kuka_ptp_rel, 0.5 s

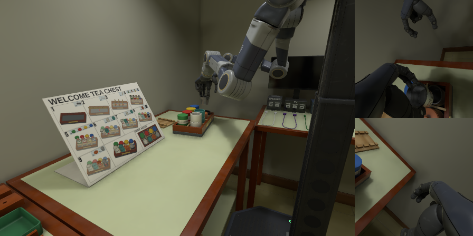R joints 78 35 -77 92 41 -62 -10, 500 -319 154, 0 0 -100, 98 20 0, 65, tips 15 7 124, 24 86 125, 6 87 125, -10 40 66, -21 39 60. L joints -4 28 -46 86 15 -69 8, 446 -106 159, -1 1 -100, -71 71 1, 48, tips 15 -14 124, 24 -78 125, 6 -77 125, -10 -42 56, -22 -41 51. Torso joints 745. Base. Camera 47 896 368, 48 -82 -30, -87 -50 -3

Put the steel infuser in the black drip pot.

L: PTP_REL {A1 -2.50, A2 -0.36, A3 -0.30, A4 -6.36, A5 -1.21, A6 6.25, A7 1.20}
L: GRIP(33.9)
